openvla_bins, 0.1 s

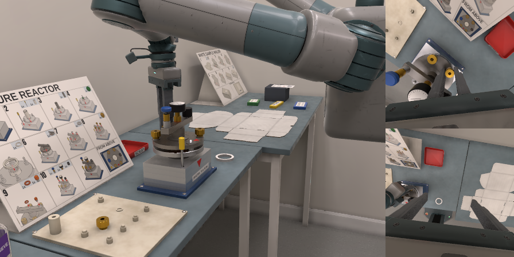R -28 -292 1228, 2 96 27, 41 -25 87, 128. L -73 -4 1061, 4 97 25, -41 -21 88, 25. Base. Camera 414, -2 -96 -27

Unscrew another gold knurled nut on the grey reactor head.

128 128 128 128 128 128 255 128 128 128 126 86 118 1 128 128 128
